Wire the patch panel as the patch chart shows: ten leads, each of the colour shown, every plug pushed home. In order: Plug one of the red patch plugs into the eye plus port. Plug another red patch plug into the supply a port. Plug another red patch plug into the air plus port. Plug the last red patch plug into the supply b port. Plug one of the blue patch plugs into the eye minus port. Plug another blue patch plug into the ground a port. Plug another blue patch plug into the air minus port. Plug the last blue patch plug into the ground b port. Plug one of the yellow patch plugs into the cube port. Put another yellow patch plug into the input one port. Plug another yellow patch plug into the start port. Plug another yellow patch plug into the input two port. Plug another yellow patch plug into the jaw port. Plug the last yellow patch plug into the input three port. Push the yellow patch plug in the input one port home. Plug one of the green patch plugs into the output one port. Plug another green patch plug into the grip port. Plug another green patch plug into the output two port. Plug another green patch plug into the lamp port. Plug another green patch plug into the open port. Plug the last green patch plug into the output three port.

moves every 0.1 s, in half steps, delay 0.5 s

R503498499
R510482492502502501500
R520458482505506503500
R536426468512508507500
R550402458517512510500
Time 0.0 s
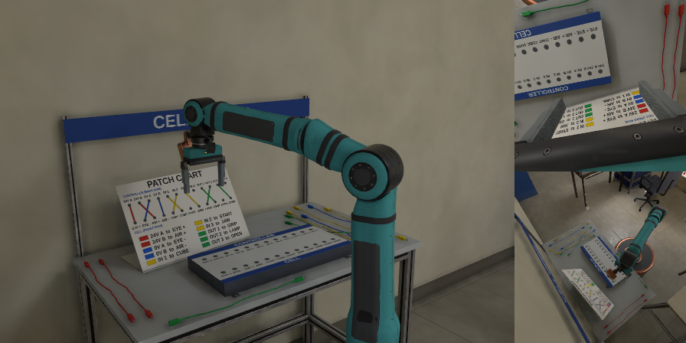C514 R452602606500600500420500440110

R556388450520512513500
R560382448521512515500
R566386442521512515500
R576396434524510515500
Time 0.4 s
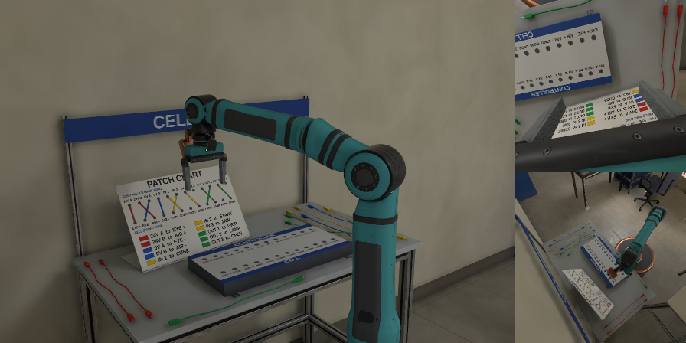C514 R455597604499600502418500442110

R585416423522508514500
R596442413520506510500
R602466407518504509500
R606482403519500507500
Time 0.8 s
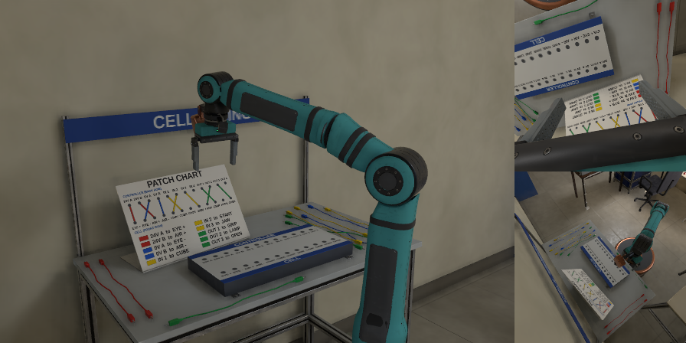C514 R465578596491598515414500448110

R607490402518494509500
R607494402516490508500
R603500406514486508500
R597508412514482508500
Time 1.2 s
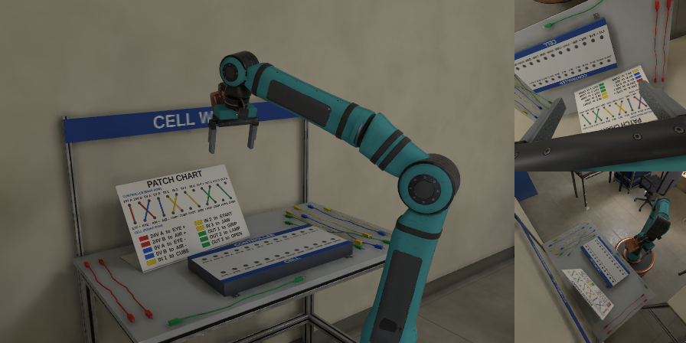C514 R482566580485595529412501452110

R590516419509480508500
R580526427506478506500
R570532435502476504500
R562536442501476503500
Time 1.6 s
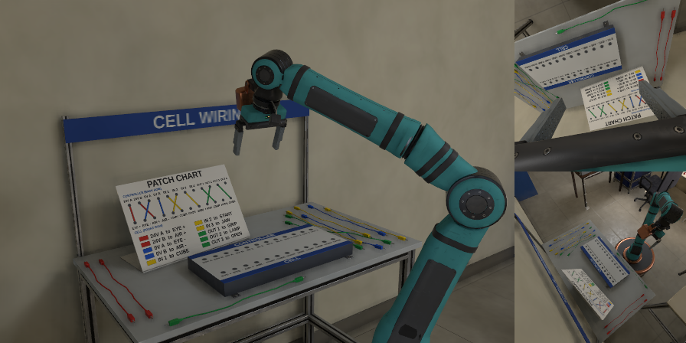C514 R497565566479591537415501448110

R556536447499476502500
R545532457497480501500
R526520474
hold
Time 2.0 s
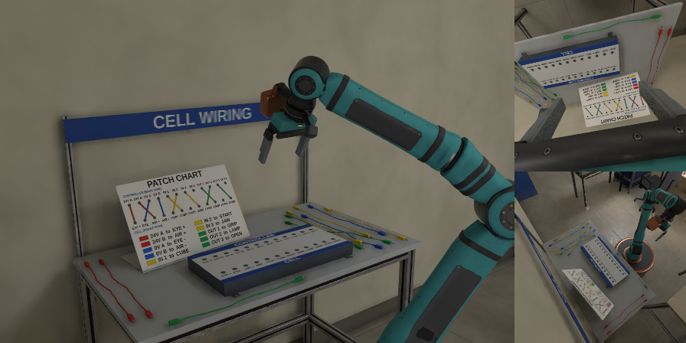C514 R512569554471587539421501438110

hold
hold
R499498497
R497498498500498500460
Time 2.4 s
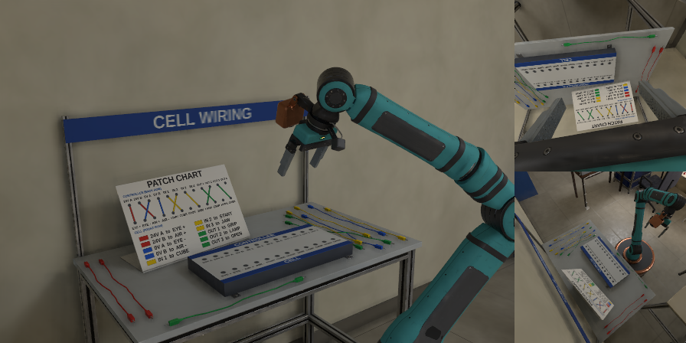C514 R521575547465587535429500429110

R471488498500492500460
R438478497501484498460
R400466499501472498460
R372460501501462498460
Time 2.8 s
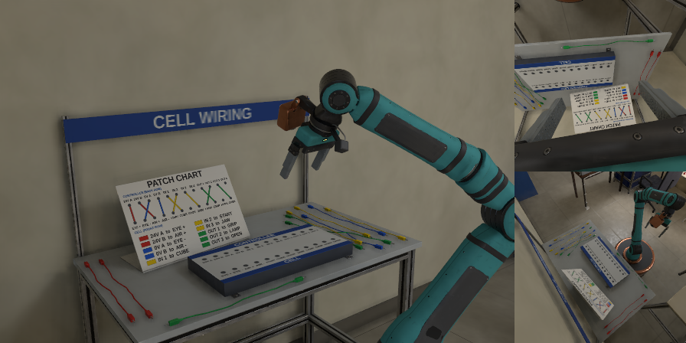C514 R521575546466587534430500429110

R355458503499454497481
R347464505499448497500
R341476506499442497500
R340486508500436500500
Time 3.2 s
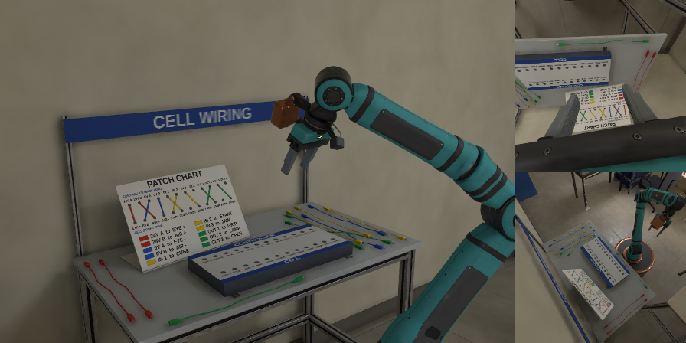C514 R513572546464588531436500424043

R340494505499432502500
R341498506501430503500
R343502504501426506500
R344506505501424506500
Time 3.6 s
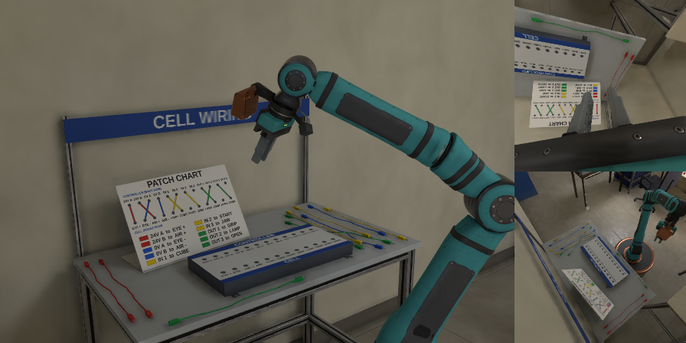C514 R488566546458589519460501408024

R350516504500422507500
R357532504500422507500
R381562502500420504500
R411592499498420499500
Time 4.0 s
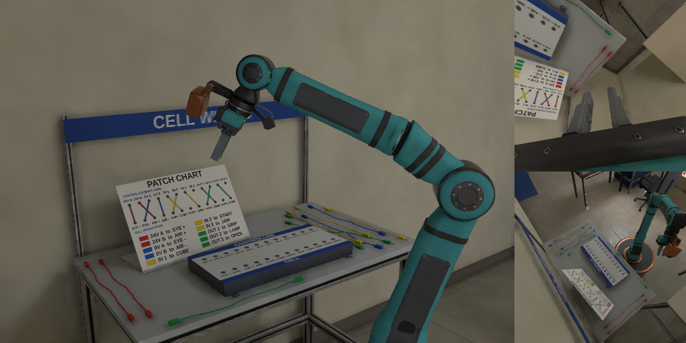C514 R461565547454589501500501400024

R440614498500420496500
R460624496501420494500
R469626497500422496500
R476628497499422494500
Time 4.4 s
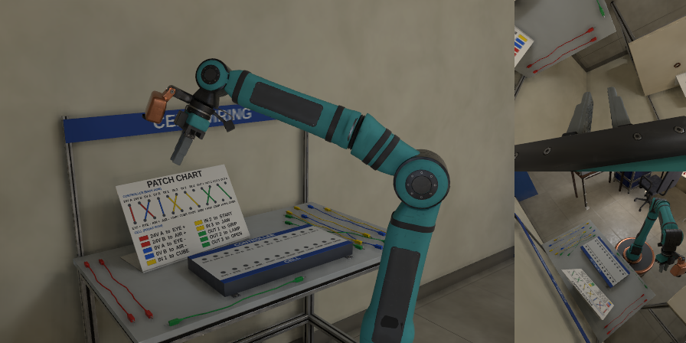C514 R435572548457588478549503413024

R478630498498420496500
R479630499497420498500
R479630499496420500500
R478632501494420499500
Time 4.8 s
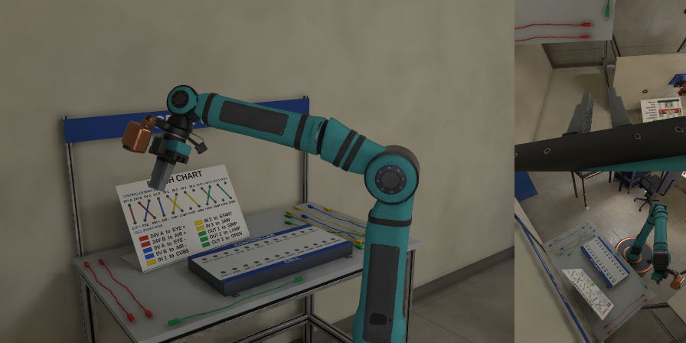C514 R427593548474589462583501445024

R480634502492420498500
R479636504489422498500
R481638505488424497500
R481638505488428497500
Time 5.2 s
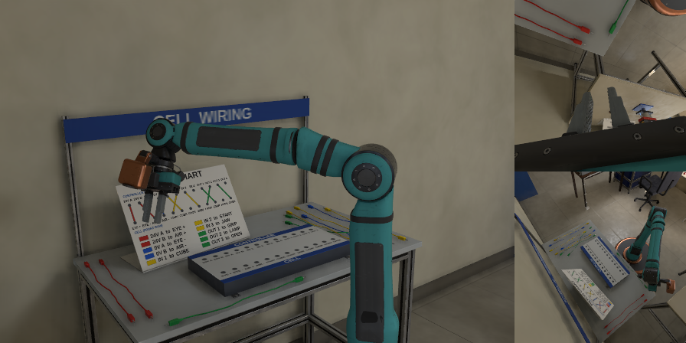C514 R423613548492588454598500482024

R483624504488440497500
R486604503490454496500
R492564502492472498500
R497532501
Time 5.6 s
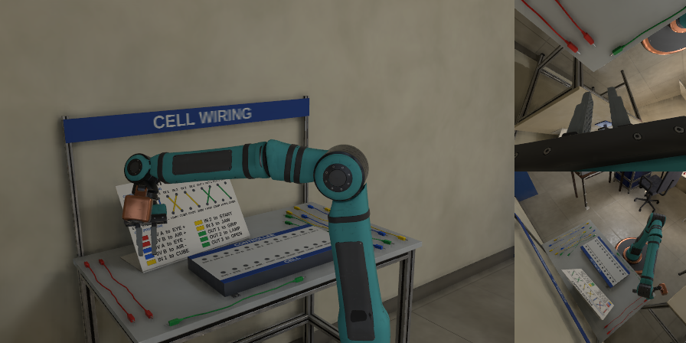C514 R419639548518585451594499533024

hold
hold
hold
hold
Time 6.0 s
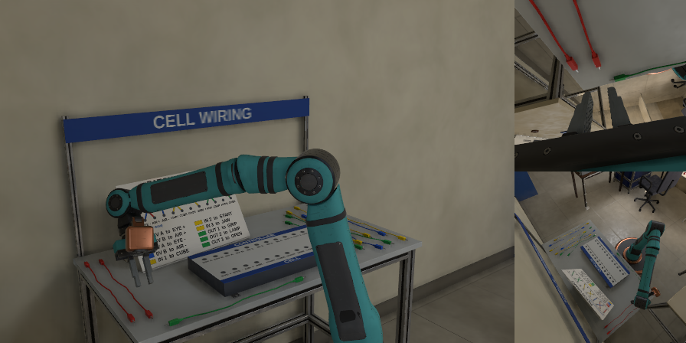C514 R416656549532582453583500556024

hold
R503496499
R504494500
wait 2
R503496499
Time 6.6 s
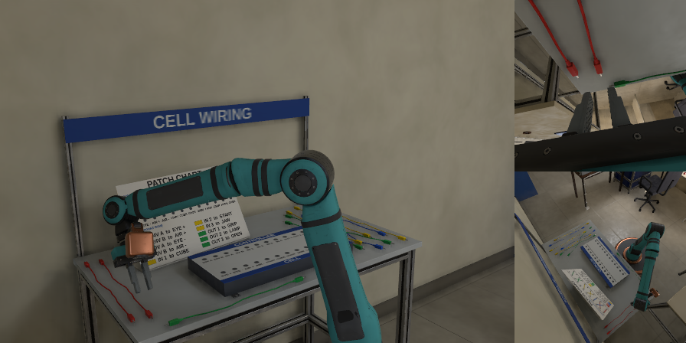C514 R416657549533582453582500557024

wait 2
R504518498488500493500
R505540496475500483500
R509562494467500477500
R511568490465500476500
R512560488474500484500
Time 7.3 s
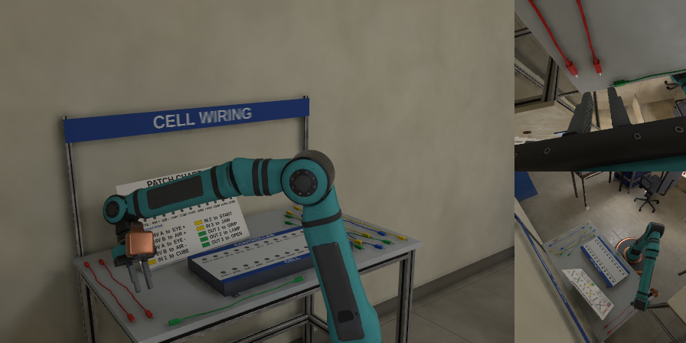C514 R416656549533582452582500557024

R509550489
R507530493
hold
hold
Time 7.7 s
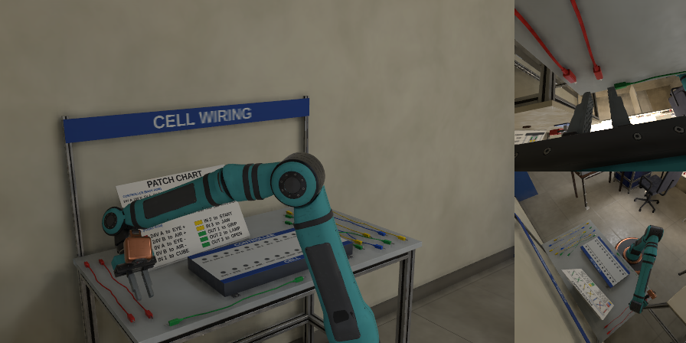C514 R417666548542568439582500557024

hold
hold
R502498501500500500477
hold
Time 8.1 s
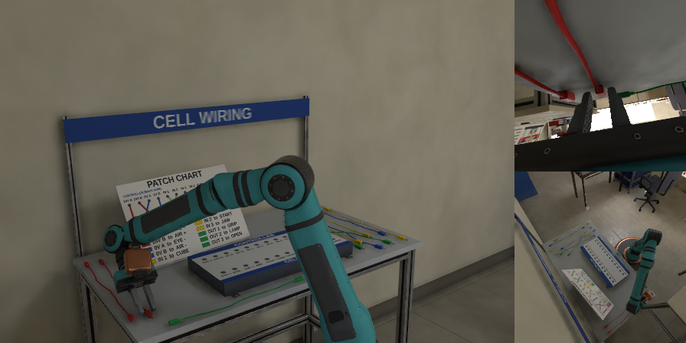C514 R418672546543564437582500557024

hold
hold
hold
hold
R502476501503504502500
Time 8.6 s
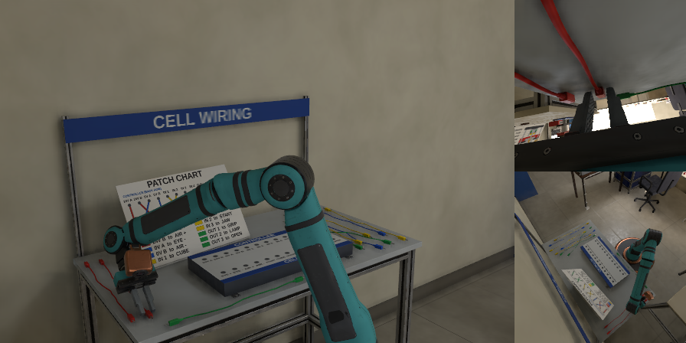C514 R418672546543564437582500557011

R501452503508506502500
R503418507513508506500
R504396509515512507500
R502372515521522508500
R502358520525536509500
R500348526529548506500
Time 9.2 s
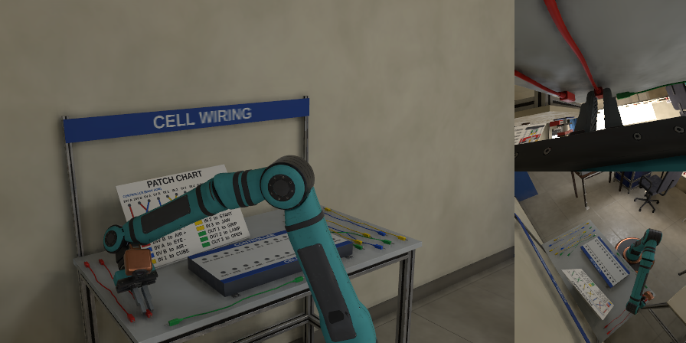C514 R418668547542566437584500555011

R501346529529558506500
R500346531528566503500
R502346532527572502500
R503350533523576500500
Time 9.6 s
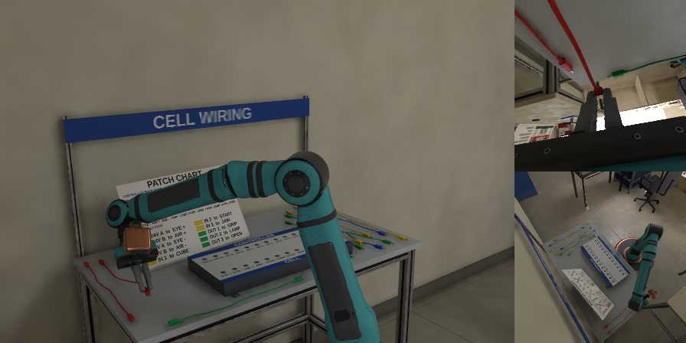C514 R418647550530575441591497542011

R505354534522578499500
R505360534520578498500
R506364532518578497500
R508370533514580497500
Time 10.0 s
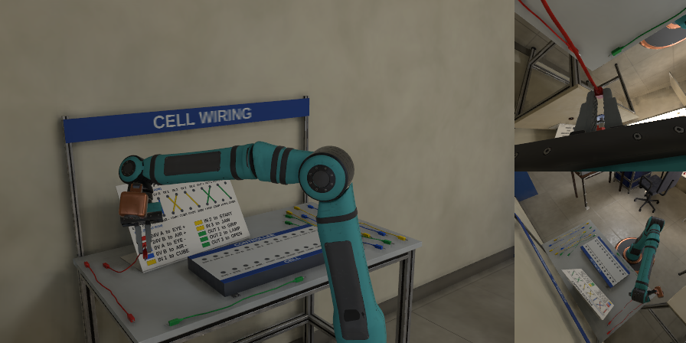C514 R417624554510584447599494510011

R512374533511580497500
R516380536508580498500
R520384536507580497500
R530392539507582497500
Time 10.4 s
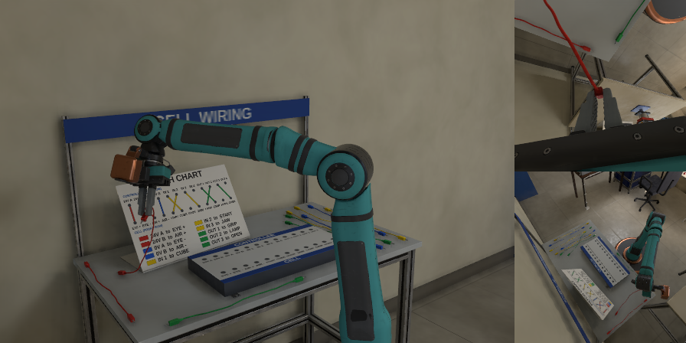C514 R418601560489590458593494464011

R538400545505582496500
R553416551503580495500
R567432555500580493500
R579452558499580490500
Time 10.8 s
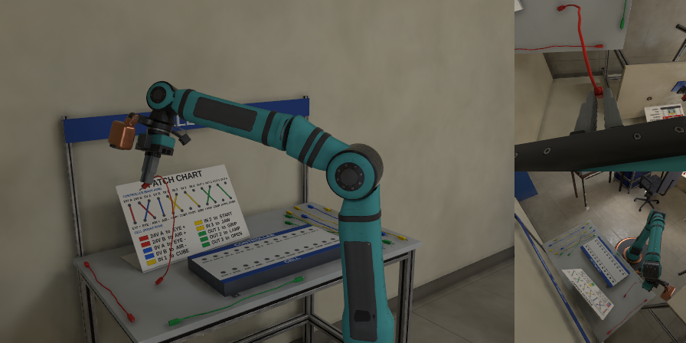C514 R420578567473593473562495422011

R585468560497580486500
R587482558495580485500
R587488558492580486500
R589494554491580488500
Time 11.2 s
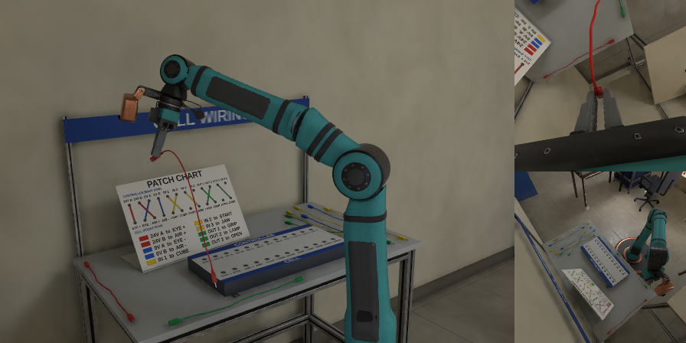C514 R427566574468594487525495403011

R585496550491576488500
R561498535494554491500
R534498516
R513500506
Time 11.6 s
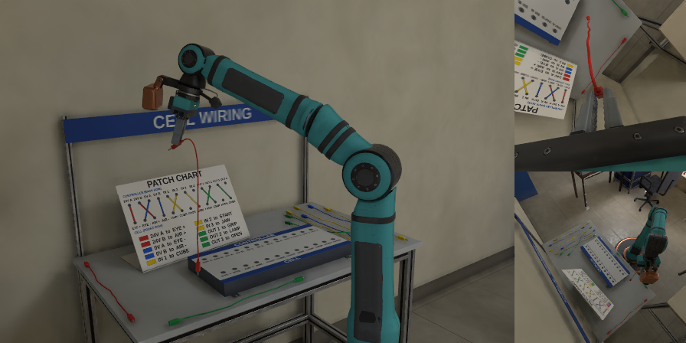C514 R440562584471596498478491403011

hold
hold
hold
hold
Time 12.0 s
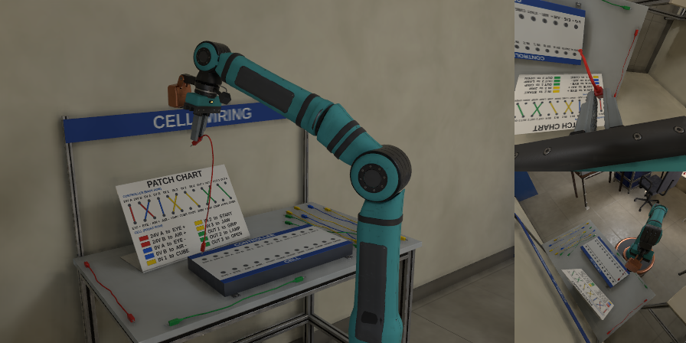C514 R451561591476597503446489417011

hold
hold
hold
hold
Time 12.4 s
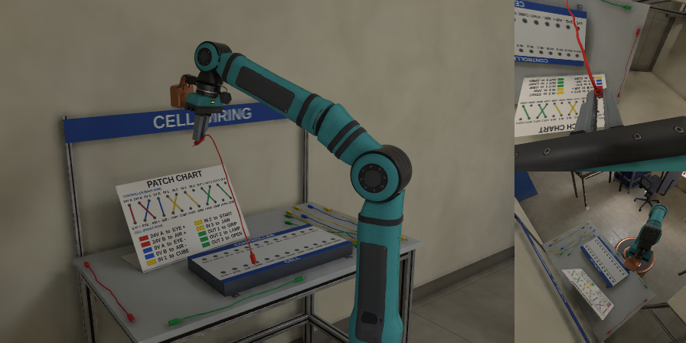C514 R451561592477597503445490417011

hold
hold
R528500515497526498500
R556500532491552495500
